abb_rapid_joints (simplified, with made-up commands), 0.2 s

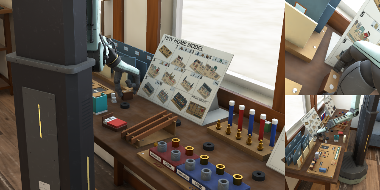R joints -28 -8 95 -35 -70 68, 483 101 17, 3 -2 -100, 85 -53 3, 29, tips 19 23 149, 20 88 150, 8 53 89, -13 49 79. Torso joints 785. Base. Camera -1121 -893 721, 81 46 -36, 50 -87 2
MoveAbsJ [-28.5,-7.8,95.5,-35.4,-70.1,67.5], v10, fine, tool0;
g_MoveTo 28.5;
Set_thumb [19.4,22.7,148.9];
Set_index [19.7,87.9,149.7];
Set_middle [7.9,52.6,89.5];
Set_ring [-13.4,48.5,79.2];
Set_torso [785.4];
Set_base [0.0,0.0,0.0];

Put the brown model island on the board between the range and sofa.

MoveAbsJ [-28.5,-7.8,95.7,-35.4,-70.2,67.5], v10, fine, tool0;
g_MoveTo 11.6;
Set_thumb [20.4,33.7,146.9];
Set_index [20.7,78.9,148.7];
Set_middle [7.9,52.7,85.6];
Set_ring [-13.4,48.5,76.2];
